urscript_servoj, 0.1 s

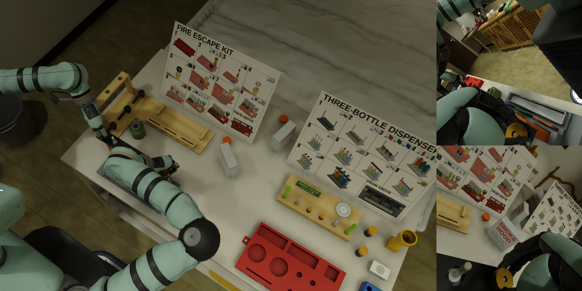R joints 113 58 -85 120 111 -119 158, 506 -132 182, 0 0 -100, 85 -53 0, 16, tips 5 25 103, 20 52 105, 6 54 105. L joints 100 63 -76 92 158 -87 -43, 503 123 183, 0 0 -100, 39 92 0, 16, tips 17 -24 104, 19 -53 105, 4 -53 105. Torso joints 169. Base. Camera 237 -497 1192, 38 25 -89, 54 -84 0
servoj([1.9658, 1.0068, -1.4886, 2.0892, 1.9429, -2.0725, 2.7531]) # right
rq_move(205) # right
set_thumb([0.005, 0.025, 0.103]) # right
set_index([0.020, 0.052, 0.105]) # right
set_middle([0.006, 0.054, 0.105]) # right
servoj([1.7381, 1.1050, -1.3287, 1.6038, 2.7640, -1.5115, -0.7496]) # left
rq_move(204) # left
set_thumb([0.017, -0.024, 0.104]) # left
set_index([0.019, -0.053, 0.105]) # left
set_middle([0.004, -0.053, 0.105]) # left
set_torso([0.169])
set_base([0.000, 0.000, 0.0000])

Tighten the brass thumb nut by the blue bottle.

servoj([1.9452, 1.0200, -1.4661, 2.0996, 1.9148, -2.0564, 2.6986]) # right
rq_move(250) # right
set_thumb([0.011, 0.033, 0.101]) # right
set_index([0.019, 0.048, 0.104]) # right
set_middle([0.006, 0.050, 0.103]) # right
servoj([1.7376, 1.1176, -1.3300, 1.6241, 2.7406, -1.4729, -0.7210]) # left
rq_move(250) # left
set_thumb([0.014, -0.032, 0.102]) # left
set_index([0.019, -0.049, 0.104]) # left
set_middle([0.004, -0.050, 0.104]) # left
